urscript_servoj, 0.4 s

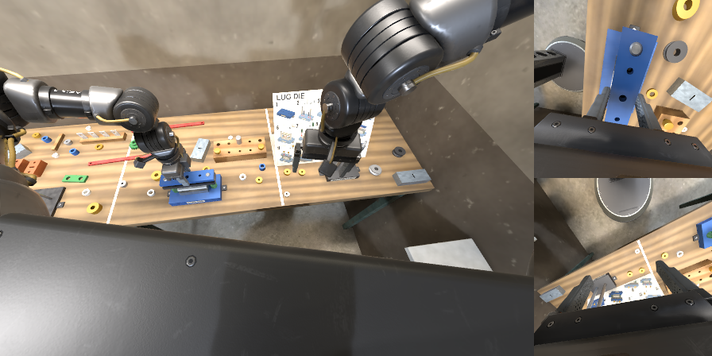R joints 121 11 -113 131 -58 13 -152, 374 -95 298, 0 0 -100, 0 100 0, 110. L joints 89 52 -112 123 -71 -13 83, 400 335 125, 0 0 -100, 97 24 0, 44. Torso joints 873. Base. Camera 114 8 700, 48 6 -88, 12 -99 0
servoj([2.1163, 0.1964, -1.9654, 2.2897, -1.0168, 0.2305, -2.6610]) # right
rq_move(0) # right
servoj([1.5518, 0.9048, -1.9608, 2.1455, -1.2347, -0.2240, 1.4481]) # left
rq_move(152) # left
set_torso([0.873])
set_base([0.000, 0.000, 0.0000])

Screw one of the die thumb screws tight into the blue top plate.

servoj([2.1173, 0.1963, -1.9644, 2.2917, -1.0167, 0.2305, -2.6588]) # right
servoj([1.5614, 0.9102, -1.9567, 2.1590, -1.2419, -0.2177, 1.4569]) # left
rq_move(125) # left
